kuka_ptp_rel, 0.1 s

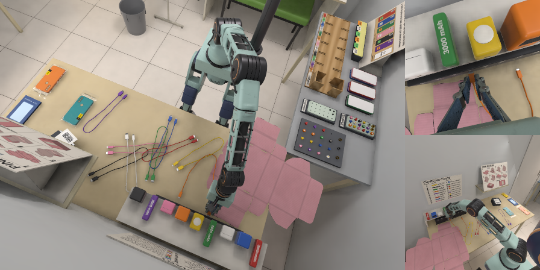R joints -25 58 -8 73 -4 31 27, 699 207 72, 34 -2 -94, -4 -100 1, 15. Torso joints 380. Base. Camera 819 102 1105, -38 -4 -92, -34 93 10

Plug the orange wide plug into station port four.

PTP_REL {A1 0.20, A2 0.27, A3 0.08, A4 -0.57, A5 0.02, A6 0.29, A7 -0.17}
GRIP(0.0)
